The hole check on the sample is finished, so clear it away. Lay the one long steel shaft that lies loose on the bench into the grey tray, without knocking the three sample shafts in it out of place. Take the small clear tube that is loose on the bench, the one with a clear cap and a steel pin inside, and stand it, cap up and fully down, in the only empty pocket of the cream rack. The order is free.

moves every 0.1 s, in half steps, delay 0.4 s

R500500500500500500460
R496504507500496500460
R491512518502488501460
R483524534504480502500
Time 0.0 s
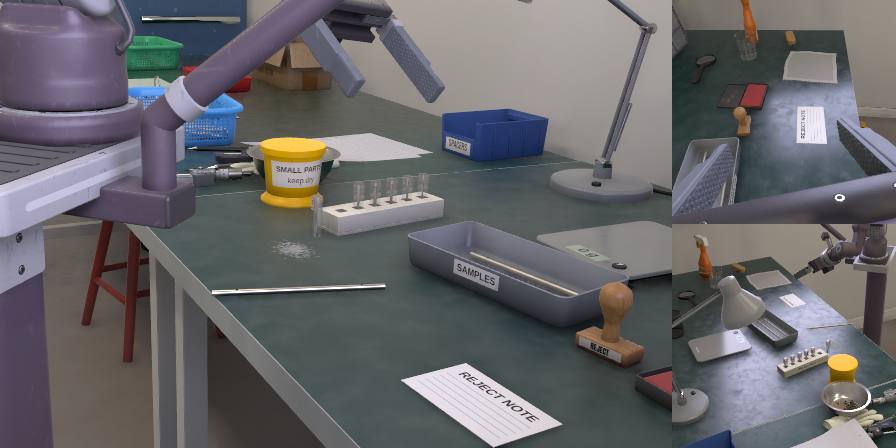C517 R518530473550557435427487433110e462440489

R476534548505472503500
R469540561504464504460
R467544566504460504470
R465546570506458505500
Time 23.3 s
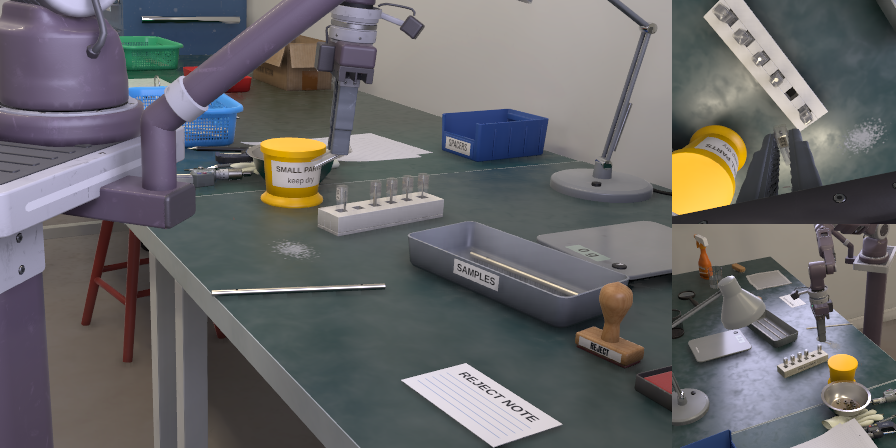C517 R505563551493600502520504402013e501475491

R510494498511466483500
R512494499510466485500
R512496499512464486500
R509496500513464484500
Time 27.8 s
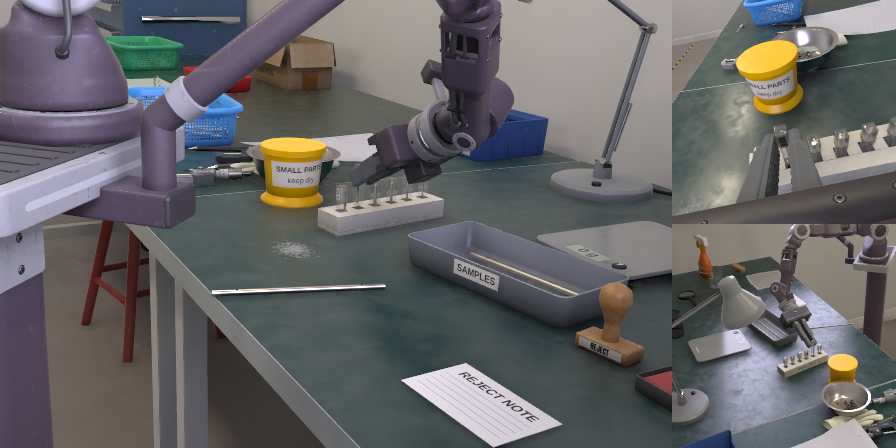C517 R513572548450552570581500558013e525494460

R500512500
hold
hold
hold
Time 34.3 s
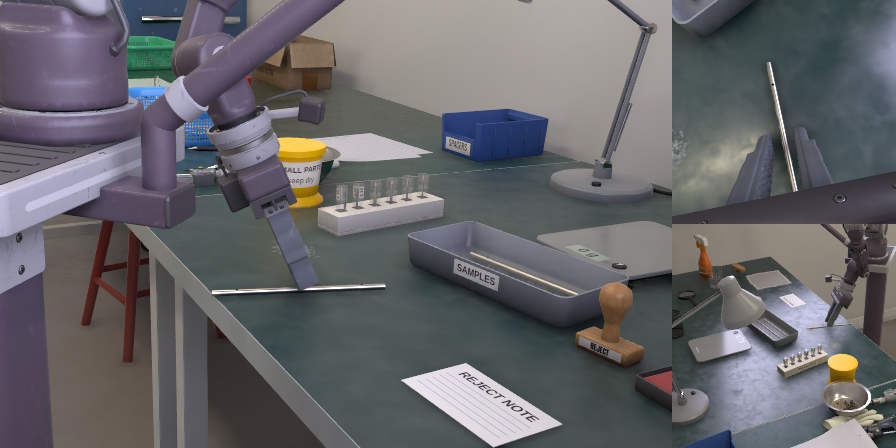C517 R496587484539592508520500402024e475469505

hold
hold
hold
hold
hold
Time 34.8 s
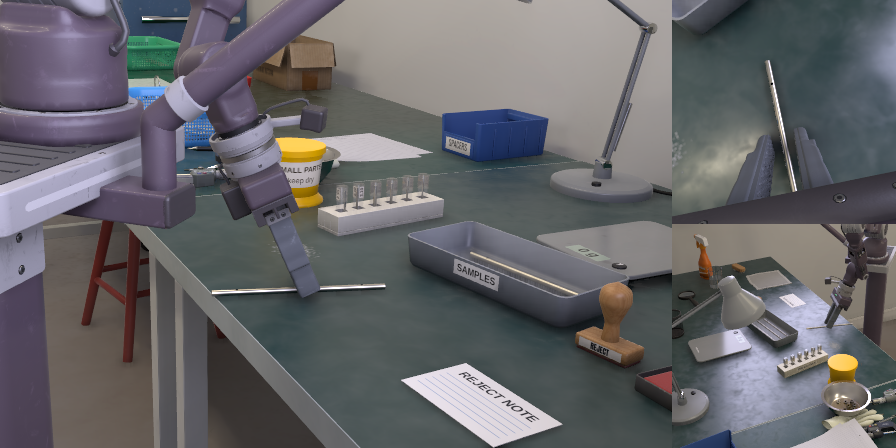C517 R497588484539592508520500402024e477472505

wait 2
R500480500
R502462501500502500500
R513446502500508500500
R527446505500514500500
R546460507500522500500
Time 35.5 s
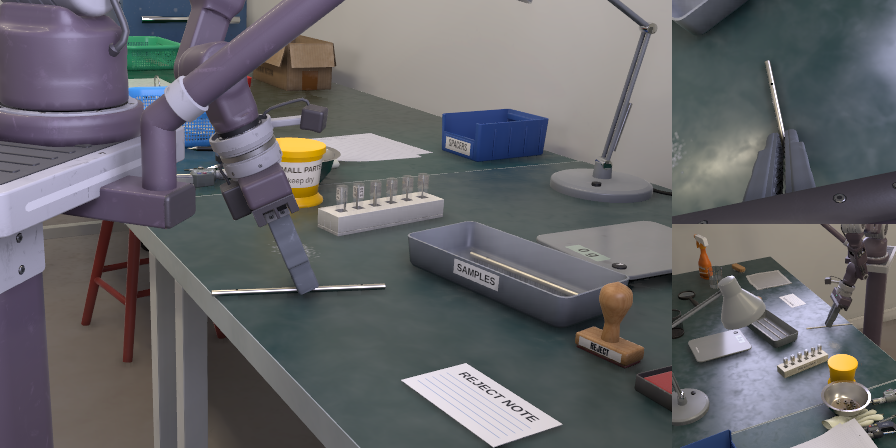C517 R497588484539592508520500402006e477472505

R560476510500528500500e471468492
R571486514500534500500e461494510
R579486513498538499500e459508519
R580488514499540497500
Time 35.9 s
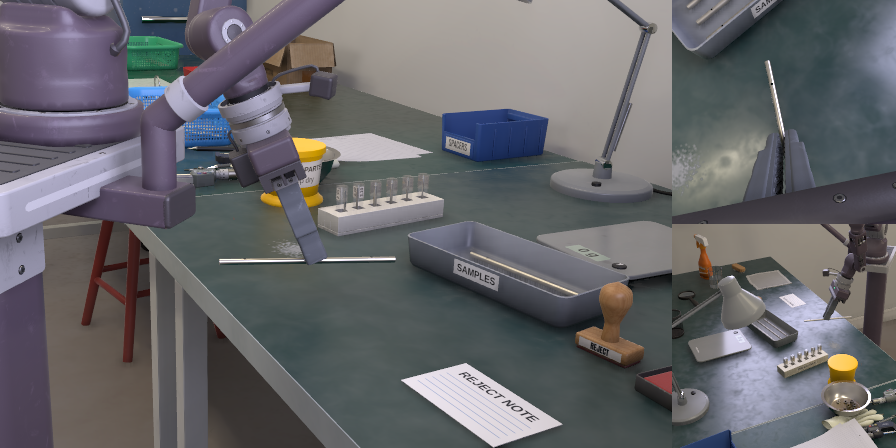C517 R500578484539592506514500401006e474460501

R580490514499542497500
R580492514501540498500
R580494514501540498500
R579496513501540498500
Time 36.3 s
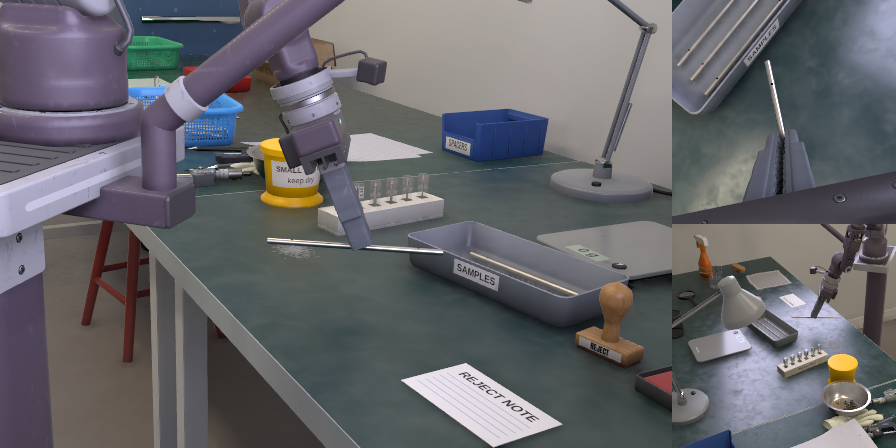C517 R514575487538592496491500400006e468456501

R578498515498540499500
R579500513500538500500
R580502514501538498500
R579504513501540498500
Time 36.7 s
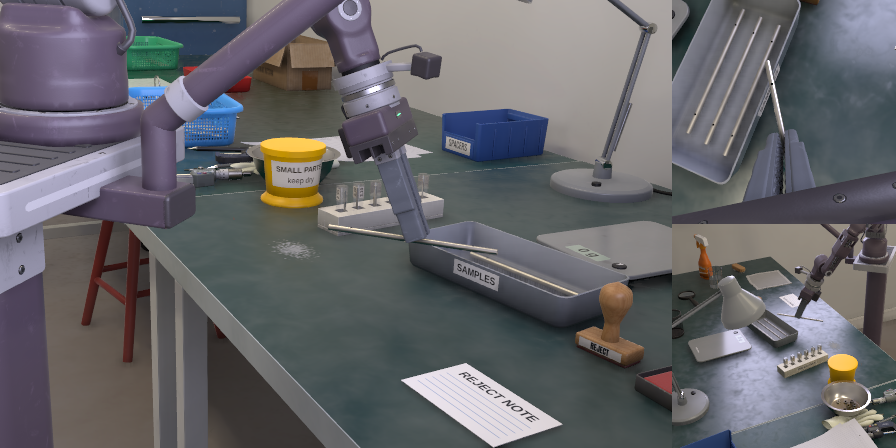C517 R530574489536592486464500407006e466464506

R575506516501540498500
R569506515501534498500
R561504513501528498500
R545502509501520498500
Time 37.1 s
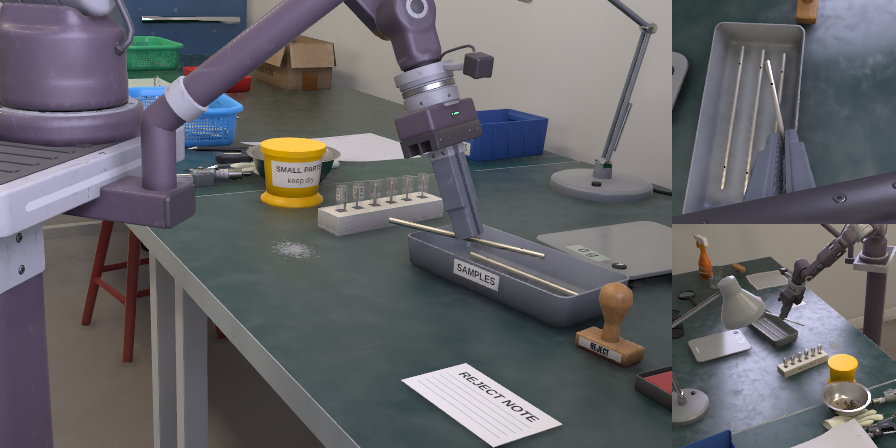C517 R545574492531592476440500420006e472476509

R529502505500514500500
R513502505502508501500
R505500503
hold
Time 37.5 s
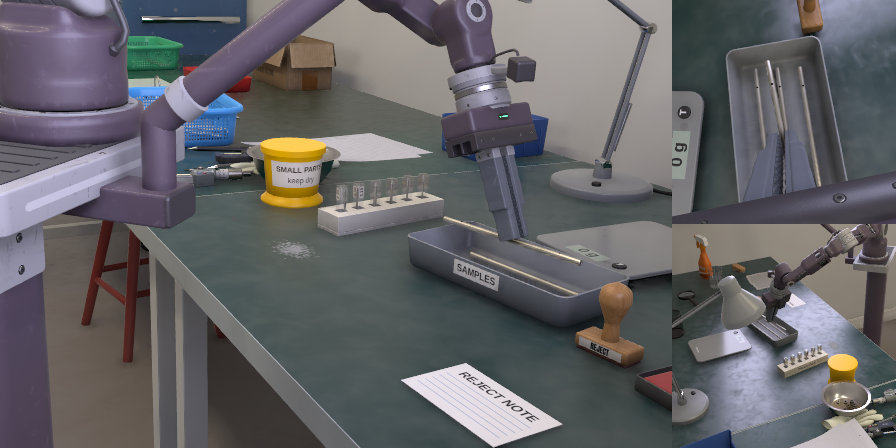C517 R558575494525592469424499436006e484488506

hold
R500500500
hold
hold
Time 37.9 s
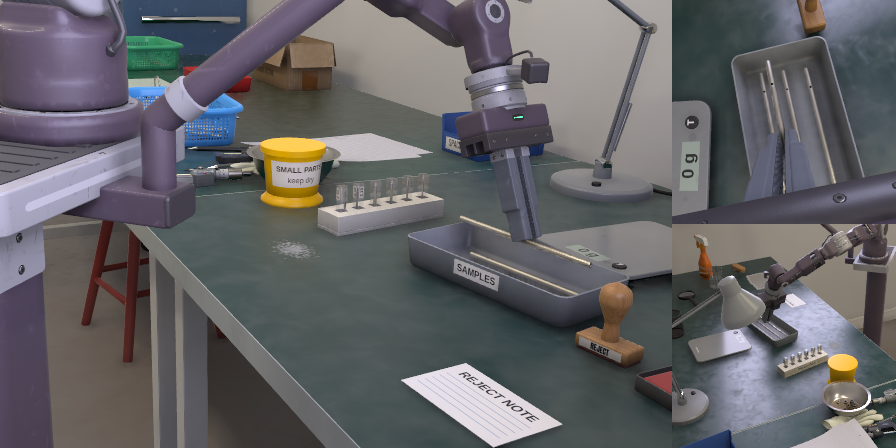C517 R561575495523592469420500440006e489491504

R500514500
R500530500
R501542498
R500544500
R500536500e499532502
R500528500500500500510
R502514501501500498507
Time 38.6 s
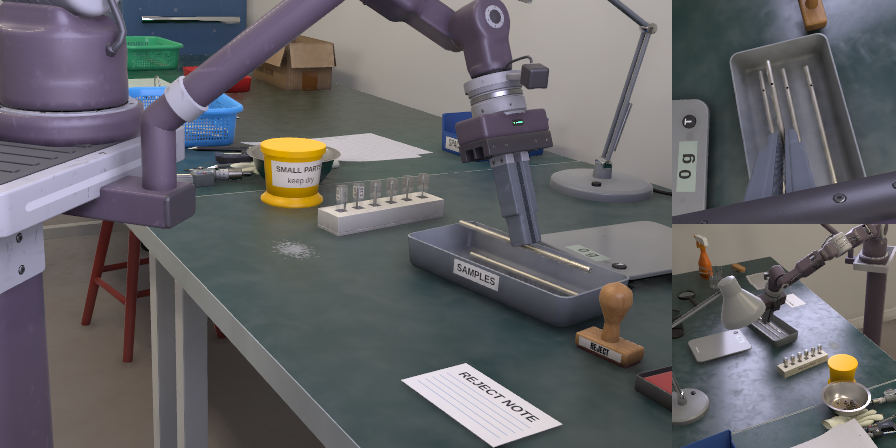C517 R561578495523592469420500439006e489493504

hold
hold
hold
hold
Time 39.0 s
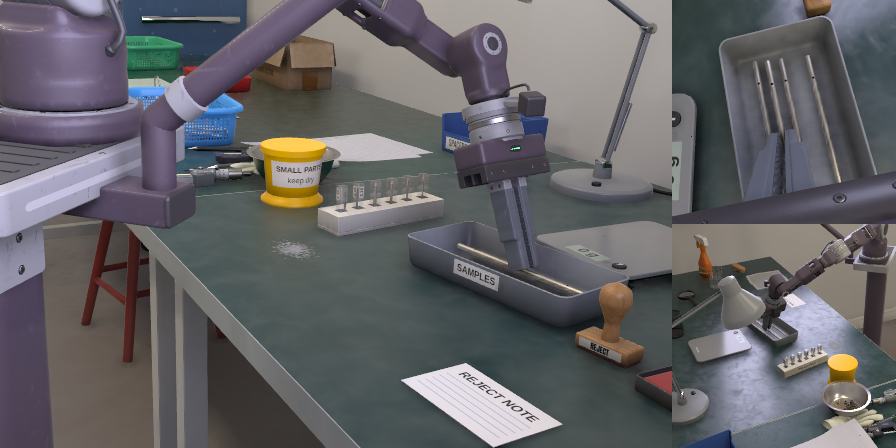C517 R561585495523592469421500439006e489499504

hold
hold
R500482500
R498462499500500500540
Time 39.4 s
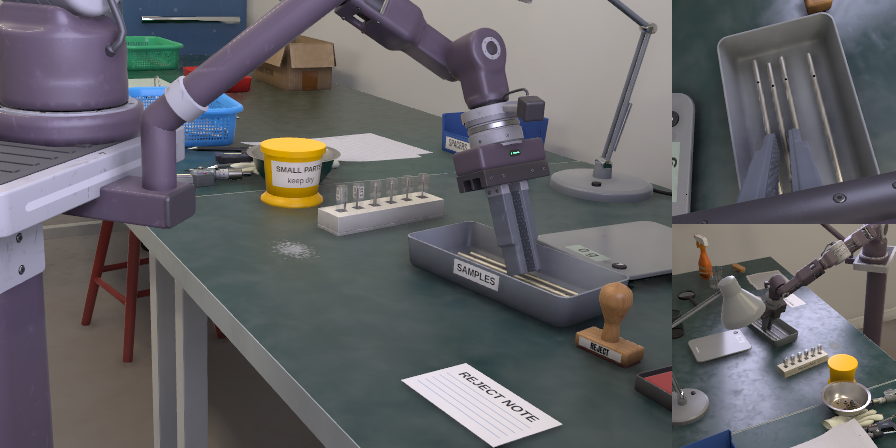C517 R561586495524592469420500439013e489500504

R495436497500500500540
R489422495499500502540
R479408487499500502540
R469406482500500500528
R465412480
R469424482e463442502
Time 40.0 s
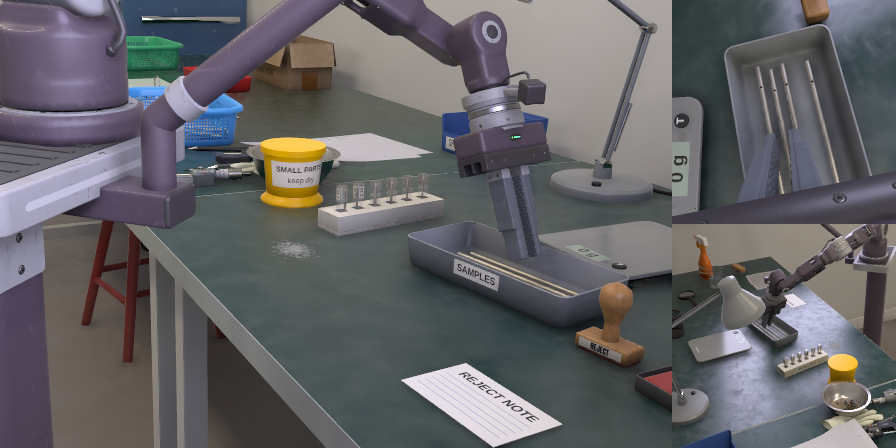C517 R560579495524592469420501439021e488494505

R479446485e476464499
R487464491
R494482495
hold
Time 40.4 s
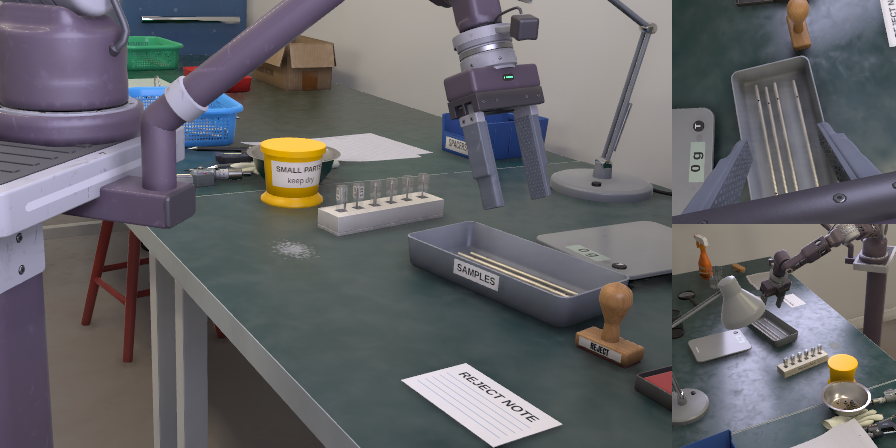C517 R555561492524592470421501439070e482478505

hold
hold
hold
hold
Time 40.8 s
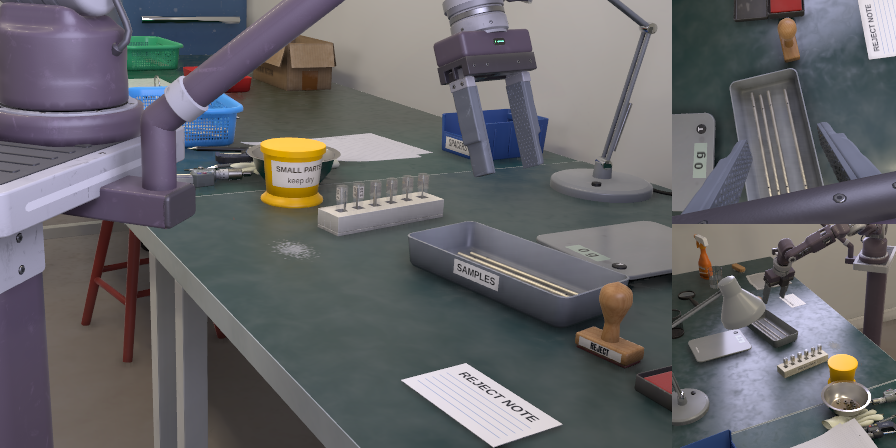C517 R552553490524592470421501439070e478472505

hold
hold
hold
hold
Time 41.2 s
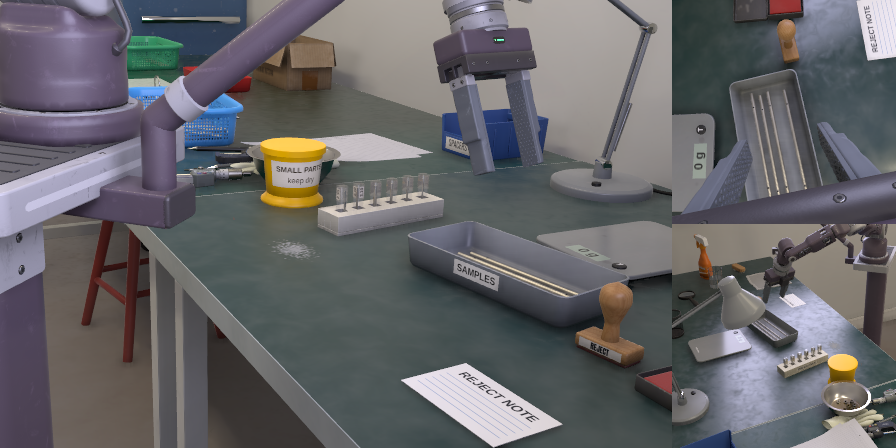C517 R552553490524592469421500439070e478472505

hold
hold
hold
hold
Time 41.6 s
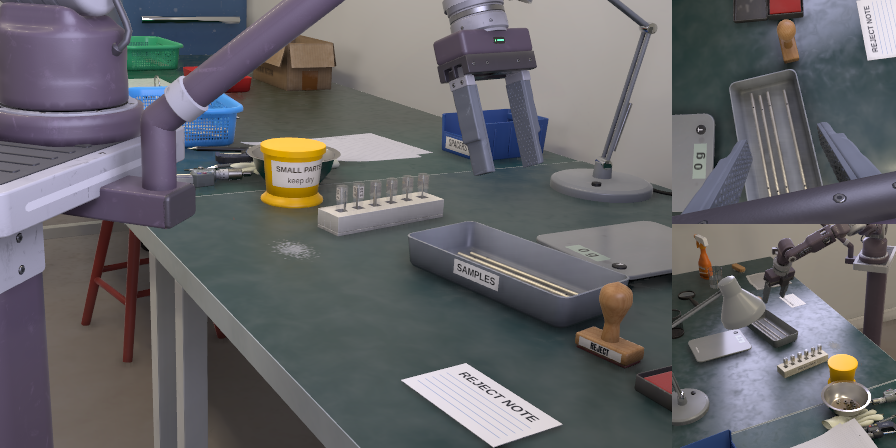C517 R552553490524592469421500439070e478472505

done
